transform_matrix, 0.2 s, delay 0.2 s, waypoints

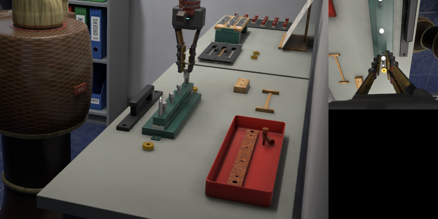R 519 124 121, 1 0 -100, -97 -23 -1, 13. Base. Camera 1203 -1258 574, -45 82 -36, 87 49 5
matrix: 0.229 -0.973 0.005 0.519 -0.973 -0.229 -0.001 0.124 0.002 -0.005 -1.000 0.121; gripper: 0.013
base: 0.000 0.000 0.000

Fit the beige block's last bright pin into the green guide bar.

matrix: 0.231 -0.973 0.012 0.519 -0.973 -0.231 -0.002 0.123 0.005 -0.011 -1.000 0.115; gripper: 0.008
base: 0.000 -0.001 0.000
